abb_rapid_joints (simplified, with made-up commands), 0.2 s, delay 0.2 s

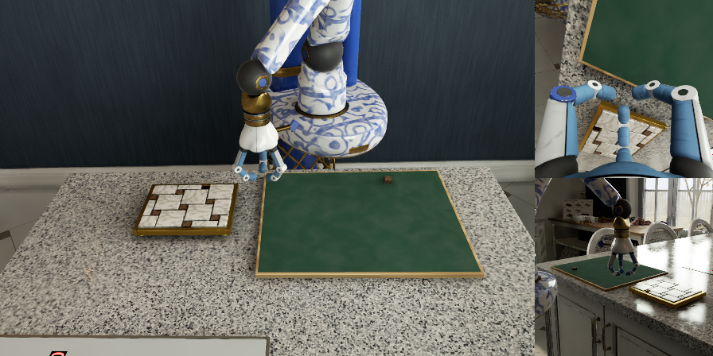R joints 2 31 -55 121 37 45 -55, 325 -279 54, 1 0 -100, 90 -43 1, 26, tips 0 -21 132, 18 10 133, -18 10 133. Torso joints 523. Base. Camera 1227 -547 694, -79 25 -56, 33 94 -5
MoveAbsJ [1.5,31.3,-54.7,121.0,37.3,45.5,-54.5], v10, fine, tool0;
g_MoveTo 25.9;
Set_thumb [0.0,-21.1,132.5];
Set_index [18.2,10.2,132.8];
Set_middle [-18.1,10.4,132.9];
Set_torso [523.0];
Set_base [0.0,0.0,0.0];

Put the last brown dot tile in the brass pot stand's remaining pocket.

MoveAbsJ [-17.8,26.1,-57.5,128.8,35.3,41.6,-38.9], v400, fine, tool0;
g_MoveTo 25.8;
Set_thumb [0.0,-21.7,132.5];
Set_index [19.0,10.9,132.8];
Set_middle [-18.3,10.9,132.8];
Set_base [0.2,-0.2,0.0];
